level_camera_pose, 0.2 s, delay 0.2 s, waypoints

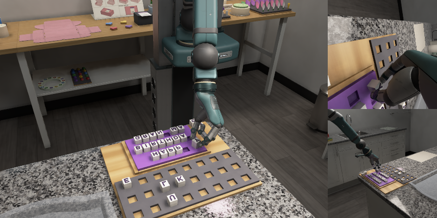R 95 513 634, -47 87 -14, 61 21 -76, 6, tips 15 32 125, 15 64 125, 7 43 74. Base. Camera 561, 0 54 84, 100 0 0
R524628409453587486561521424006t500500500i500500500m500500500 B500500500

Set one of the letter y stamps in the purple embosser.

R522623408455588486558517420000t500507498i500495499m500500496
